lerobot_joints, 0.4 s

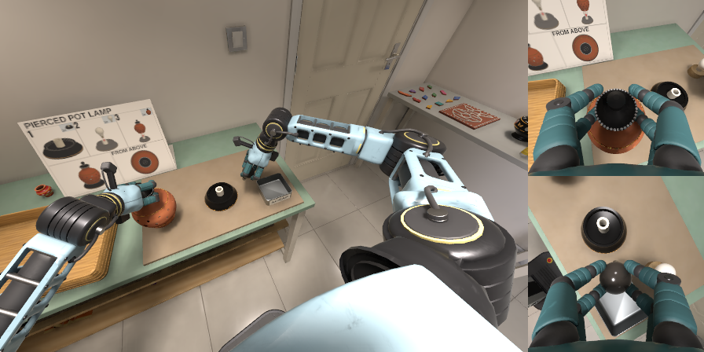R joints 56 64 -62 105 -102 67 -106, 524 -249 148, 30 28 -91, 78 -62 7, 22, tips 19 -20 130, 19 18 130, -19 19 131, -19 -20 131. L joints 41 33 -49 110 -152 65 -57, 584 63 197, 71 -33 -62, -42 -91 0, 32, tips 19 24 131, 19 -24 131, -19 -28 132, -19 28 132. Torso joints 711. Base. Camera 120 -44 629, 55 -37 -75, -55 -83 0
{"right_j1.pos": 56.2, "right_j2.pos": 64.2, "right_j3.pos": -61.7, "right_j4.pos": 105.0, "right_j5.pos": -101.7, "right_j6.pos": 66.7, "right_j7.pos": -106.1, "right_grip.pos": 20, "right_thumb_x.pos": 18.8, "right_thumb_y.pos": -19.9, "right_thumb_z.pos": 130.1, "right_index_x.pos": 18.6, "right_index_y.pos": 18.2, "right_index_z.pos": 130.3, "right_middle_x.pos": -18.6, "right_middle_y.pos": 18.9, "right_middle_z.pos": 130.8, "right_ring_x.pos": -18.6, "right_ring_y.pos": -19.8, "right_ring_z.pos": 130.8, "left_j1.pos": 41.2, "left_j2.pos": 32.9, "left_j3.pos": -49.0, "left_j4.pos": 110.4, "left_j5.pos": -152.1, "left_j6.pos": 64.9, "left_j7.pos": -57.4, "left_grip.pos": 29, "left_thumb_x.pos": 18.6, "left_thumb_y.pos": 24.0, "left_thumb_z.pos": 131.0, "left_index_x.pos": 18.6, "left_index_y.pos": -24.5, "left_index_z.pos": 130.9, "left_middle_x.pos": -18.6, "left_middle_y.pos": -27.8, "left_middle_z.pos": 131.7, "left_ring_x.pos": -18.6, "left_ring_y.pos": 27.9, "left_ring_z.pos": 131.7, "t1.pos": 711.2, "forward.pos": 0.0, "left.pos": 0.0, "turn_left.pos": 0.0}

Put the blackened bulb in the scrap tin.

{"right_j1.pos": 41.8, "right_j2.pos": 87.1, "right_j3.pos": -60.6, "right_j4.pos": 113.5, "right_j5.pos": -87.5, "right_j6.pos": 35.3, "right_j7.pos": -112.0, "right_grip.pos": 6, "right_thumb_x.pos": 17.9, "right_thumb_y.pos": -6.6, "right_thumb_z.pos": 125.7, "right_index_x.pos": 19.6, "right_index_y.pos": -3.4, "right_index_z.pos": 120.5, "right_middle_x.pos": -17.6, "right_middle_y.pos": -5.8, "right_middle_z.pos": 119.9, "right_ring_x.pos": -17.6, "right_ring_y.pos": 4.1, "right_ring_z.pos": 120.8, "left_j1.pos": 41.2, "left_j2.pos": 32.9, "left_j3.pos": -49.0, "left_j4.pos": 110.4, "left_j5.pos": -152.1, "left_j6.pos": 65.1, "left_j7.pos": -57.4, "left_grip.pos": 29, "left_thumb_x.pos": 18.6, "left_thumb_y.pos": 24.2, "left_thumb_z.pos": 131.0, "left_index_x.pos": 18.6, "left_index_y.pos": -24.2, "left_index_z.pos": 130.9, "left_middle_x.pos": -18.6, "left_middle_y.pos": 13.1, "left_middle_z.pos": 113.6, "left_ring_x.pos": -18.6, "left_ring_y.pos": -13.0, "left_ring_z.pos": 112.6, "t1.pos": 711.3, "forward.pos": 0.0, "left.pos": -0.2, "turn_left.pos": 0.0}
